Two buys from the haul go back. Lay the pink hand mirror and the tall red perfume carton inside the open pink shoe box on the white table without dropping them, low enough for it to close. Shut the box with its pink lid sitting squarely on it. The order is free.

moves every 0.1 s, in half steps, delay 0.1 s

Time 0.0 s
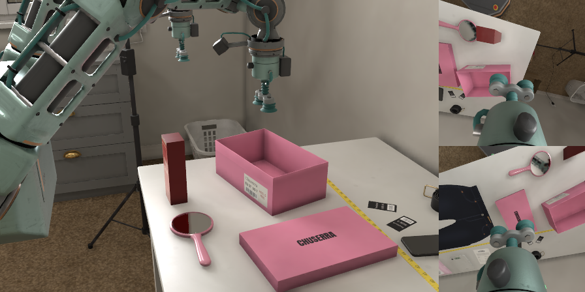C523 R523573468499600500475500597040e472509416 L473571574499600500475500597040e423493519

hold
L500504496
L502510486
L505520472500498500500
L508532455500494500500
L512544435500494500500
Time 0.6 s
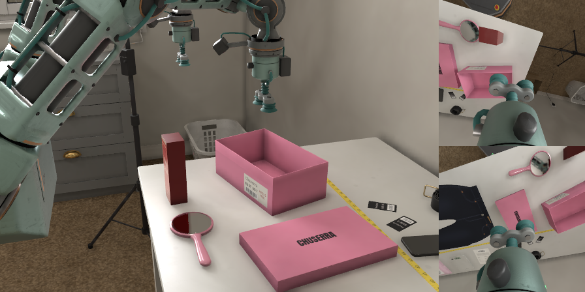C523 R523573468499600499475500597040e472509416 L474575569499600500474500596040e424493517

L515554421500494500500
L517560416500492500500
L516564414499492498500
L515566416499492498500
L511568418497492499500e519512474
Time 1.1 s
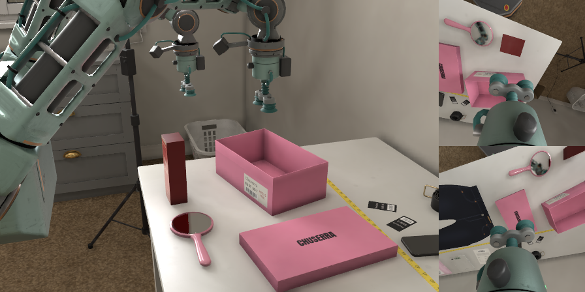C523 R523573468499600500475500597040e472509416 L478591547500600500467500594040e428495505

L510572421497492499500e511508500
L507576424500492500500e514508511
L505580429500494500500e524514513
L503580433499494498500e532520518
L499586435499492498500e540528519
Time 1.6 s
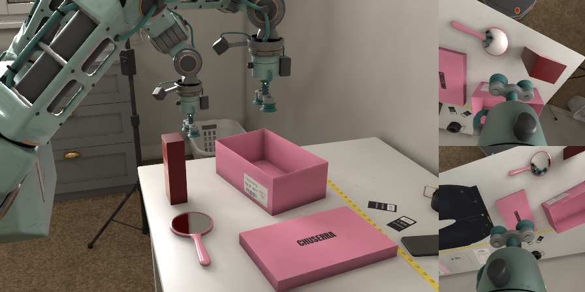C523 R523573468500600500475500597040e472509416 L480613526499600500460500592040e434499503

L496588438500492500500e547536522
L494590443500494500500e555546510
L490594450499494498500e559554509
L488592455499494498500e558560511
L487590457498494501500e557566518
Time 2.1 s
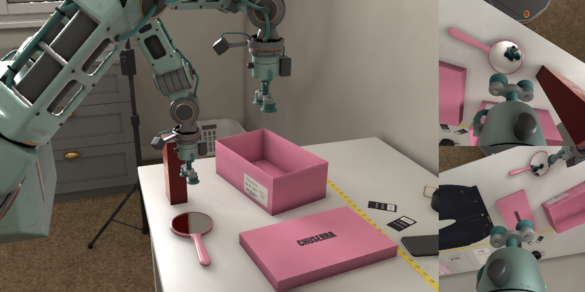C523 R523573468499600500475500597040e472509416 L478638511500600500454500589040e448510507

L491578465500496500500e549562517
L493564475499496498500e539552504
L495544485e524538496
L496526491500498500500e514522496
L497510497
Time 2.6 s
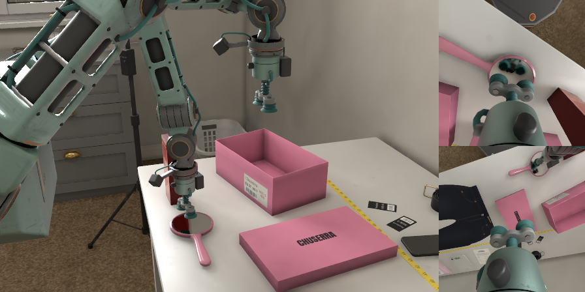C523 R523573468499600500475500597040e472509416 L476655503500600499451501587040e460525509

L500502500
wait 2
L500500500500500500460
L498506501
L499512503
L499522503
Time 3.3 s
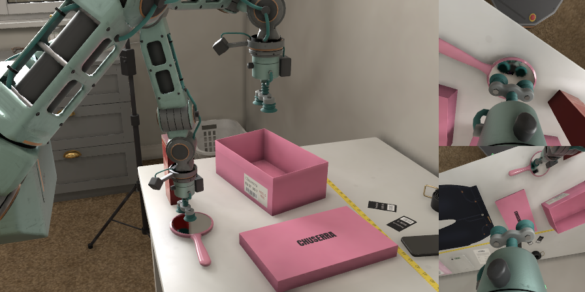C523 R523573468499600500475500597040e472509416 L476657503500600499451500587040e461527509

L497528503502502499500
L497526503
L499522503e512522517
L499514503e507516525
L500506500e502508519
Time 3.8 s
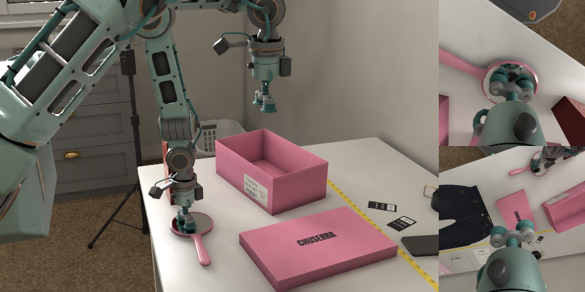C523 R523573468499600500475500597040e472509416 L476663504500600500452500588000e464533511

Le500504511
L500500500
hold
hold
R500500500 L500492500
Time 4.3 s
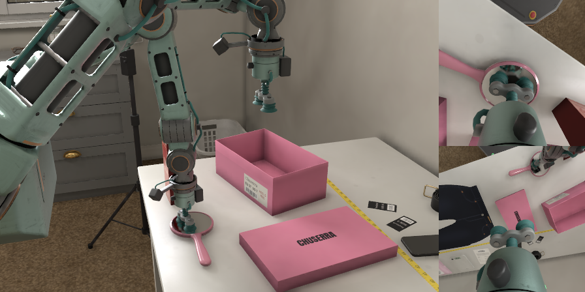C523 R523573468499600500475500597040e472509416 L476664504500600500452500588000e465534514

L503480503
L509464511500498500500
L518448520
L526434532500496500500
L535422543500494500500
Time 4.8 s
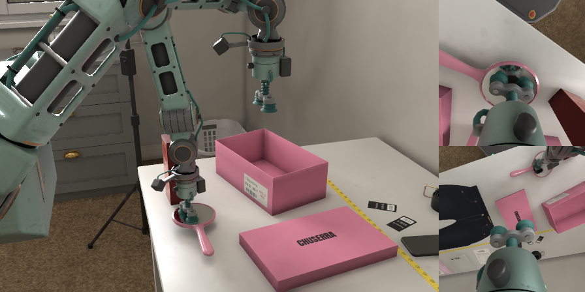C523 R523573468499600500475500597040e472509416 L478657506500600500451500587000e461528515

L544420553500492500500
L546424558500492500500
L547432564500492500500
L550440572500492500500
L553450579500494500500
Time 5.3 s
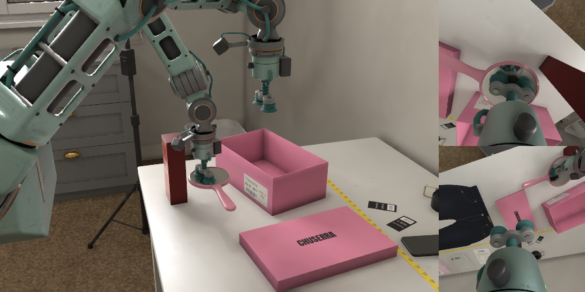C523 R523573468499600500475500597040e472509415 L489636521500600500445500584000e451515523

L553460584500494500500
L555466587500492500500
L556470589502492499500
L554480590502492499500
L552488591502492499500
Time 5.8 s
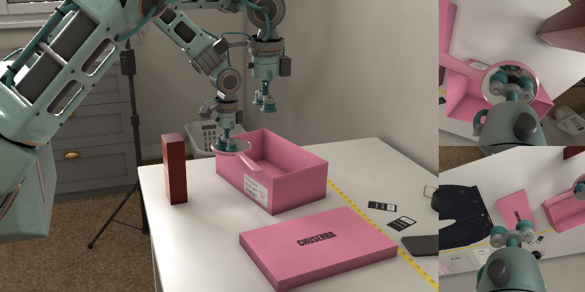C523 R523573468500600500475500597040e472509415 L505625544499600500440500580000e449517533

L553500592500492500500
L553510592500492500500
L550516591502492499500
L546518582501490497500
L537518567501492497500
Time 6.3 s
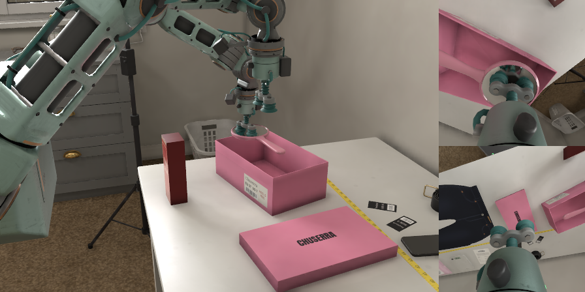C523 R523573468500600500475500597040e472509415 L520626569498600500433499575000e456532543

L529518550502494499500
L518514529
L508510512501498497500
hold
L500500500
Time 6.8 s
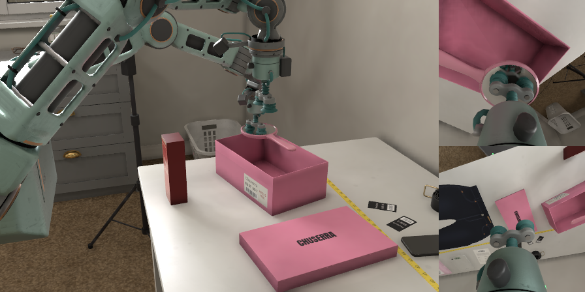C523 R523573468499600500475500597040e472509415 L527630581499600500430499571000e460546548

hold
hold
L502506499
L501514497
L501530497
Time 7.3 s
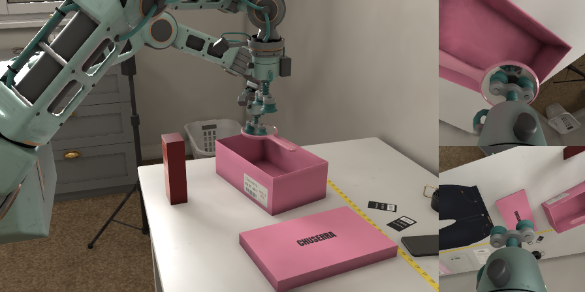C523 R523573468499600500475500597040e472509416 L527631581500600500430500571000e460546548

L502550499
L500568500
L500576500
L500578500
L500576500
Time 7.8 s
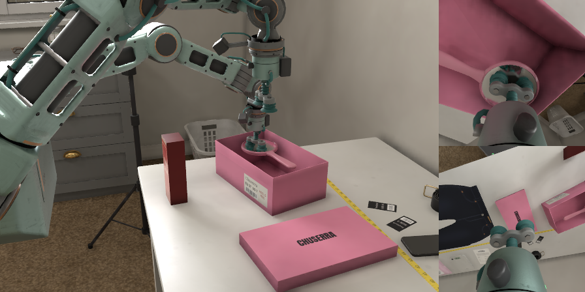C523 R523573468499600500475500597040e472509415 L527646581499600500430499571000e462557549

L500564500
L498550501
L500532500
L500520500
L500510500
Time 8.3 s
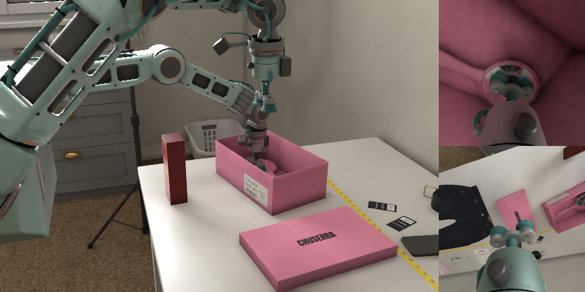C523 R523573468499600500475500597040e472509415 L527662581500600500430500571000e464570550

L500504500
hold
hold
L500504500501500502530
hold
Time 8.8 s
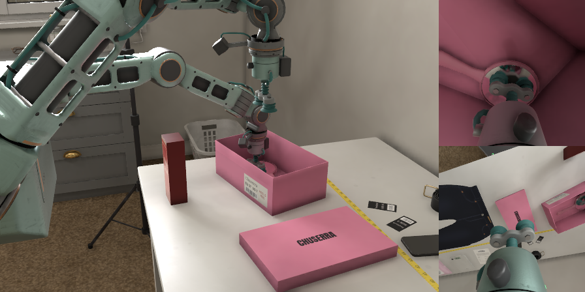C523 R523573468499600500475500597040e472509416 L527663581500600500430500571000e464572550

hold
hold
hold
hold
L500494500
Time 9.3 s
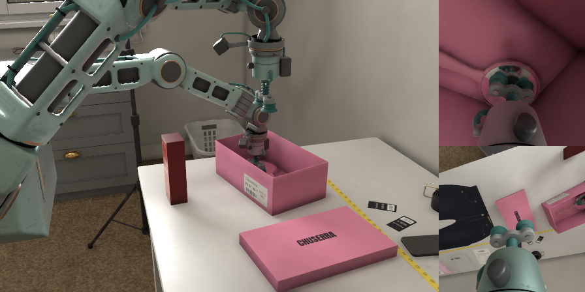C523 R523573468499600500475500597040e472509416 L527664581499600500430499571040e464572550

L500486500499500498500
L500472500
L499458498
L499442498
L500428500
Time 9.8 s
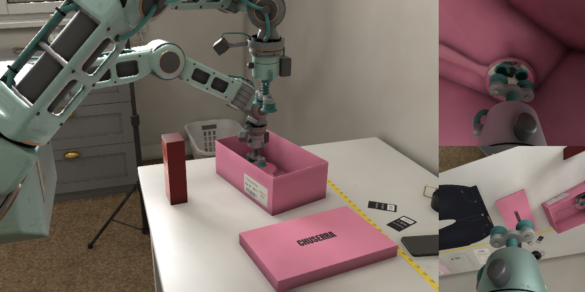C523 R523573468499600499475500597040e472509416 L527657581500600500430500571040e463566550

L497422499498500501500
L490424498496502500500
L480432496490504498500
L465442492484504494500
L450452487479506492500
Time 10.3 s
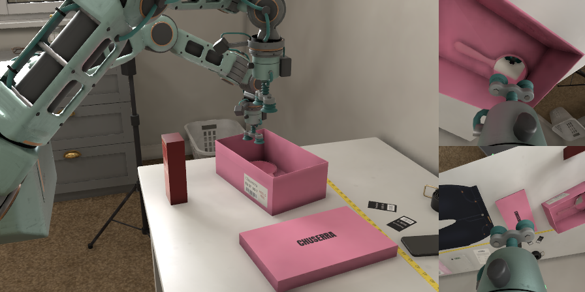C523 R523573468499600500475500597040e472509416 L524637580502600495431505572040e459549551

L436460485472508491500
L429468484468510488500
L428474482467510486500
L430480481466510487500
L433488482465510485500
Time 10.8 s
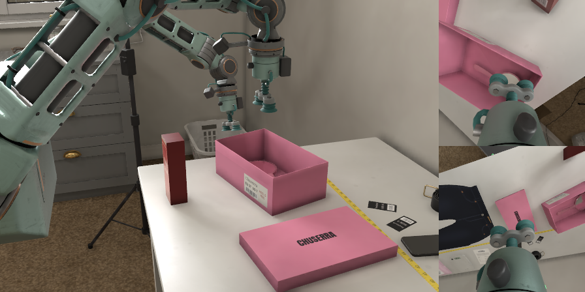C523 R523573468499600500475500597040e472509416 L506627575511594468439532572040e441532564

L439498486467510484500
L444508488468510484500
L449516488468508484500
L449520488468508484500
L451522489468508484500
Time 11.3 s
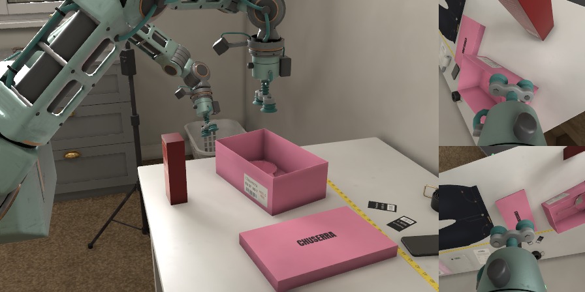C523 R523573468499600500475500597040e472509415 L490628571521577439453562563040e422535580

L453522488468508482500
L453522488468508482500
L453522488469506481500
L453524488469506481500
L452526487469506481500
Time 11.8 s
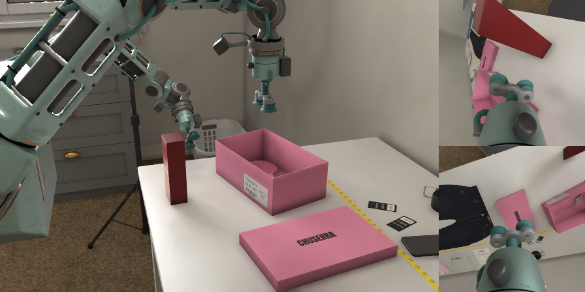C523 R523573468499600500475500597040e472509415 L477634568527551418470585543040e408551592

L454526486469504481500
L454524486469504479500
L457522487471502480500
L462520484472502482500
L469516481474502481500
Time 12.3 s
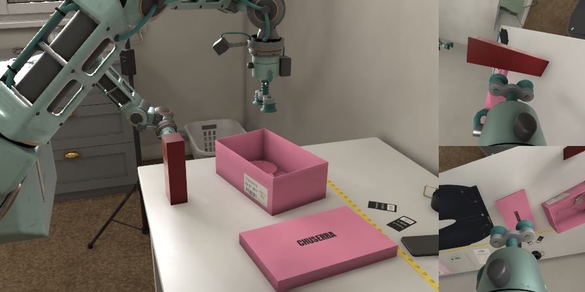C523 R523573468499600500475500597040e472509415 L465641564530520407488598517040e396572598

L478512481477500484500
L488508483482500489500
L496504486488500492500
L500500489494500496500
L499500494
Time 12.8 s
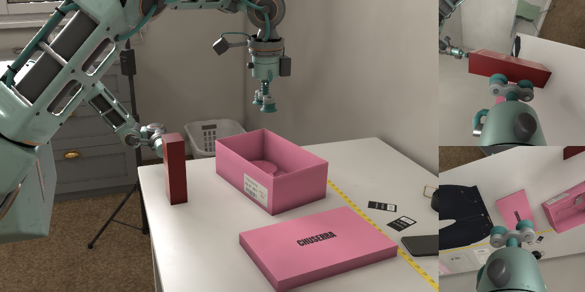C523 R523573468499600500475500597040e472509416 L461643560531500405500600500040e391589597

hold
hold
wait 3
L501500497
hold
L502498499
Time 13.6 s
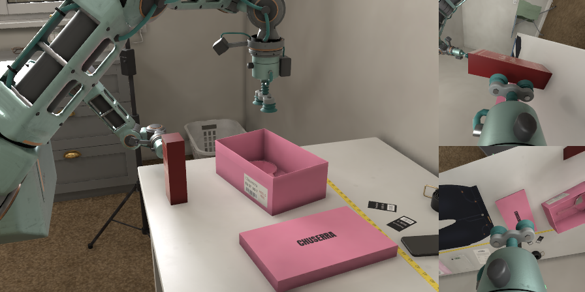C523 R523573468499600500475500597040e472509416 L461643560531500405500600500040e391589597

hold
hold
L501500493499500498460
L504498485
L511498475
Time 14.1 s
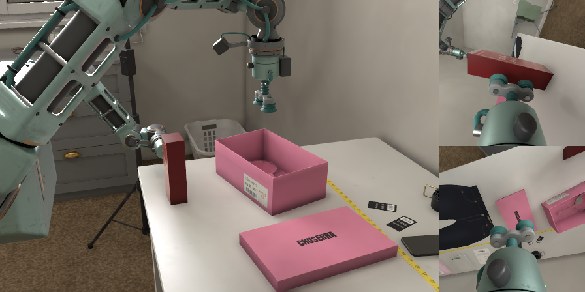C523 R523573468499600500475500597040e472509416 L462643559531499405500600499040e391589597

L514496467
L512496468
L510498474
L507500481
L505500487
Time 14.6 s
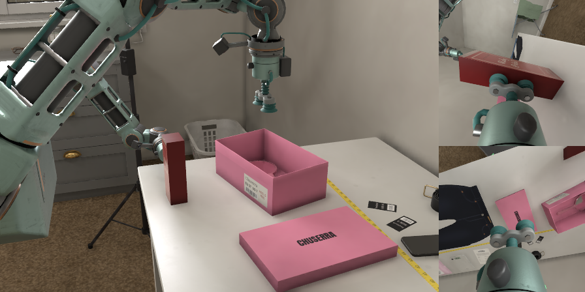C523 R523573468499600500475500597040e472509416 L465642551531499405501600499000e395586597

L502500490
L501500493
hold
L503500492500500500500
hold
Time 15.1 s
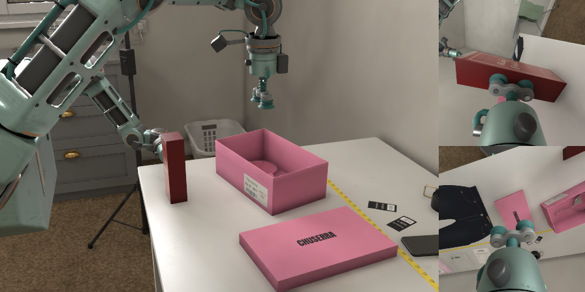C523 R522572471500600498475502597040e473509414 L465642552531497405501600497000e396584597

hold
L507490468
L511480462508500503500
L519464460511500506500
L533448472516498506500
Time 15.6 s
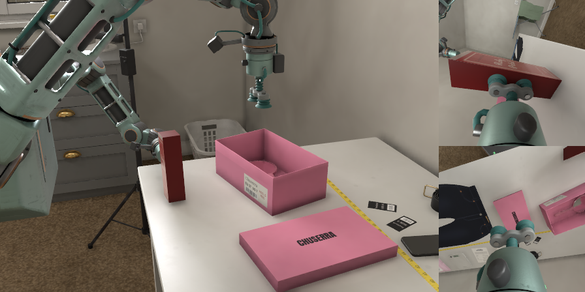C523 R520573473501600497472503596040e476509402 L463643552531499405500600499000e397579597

L541430484520500506500e474466505
R514492474 L548422489521498508500e478456499
L548426485524498509500e480458500
L537454479526498514500
L540458482529498515500
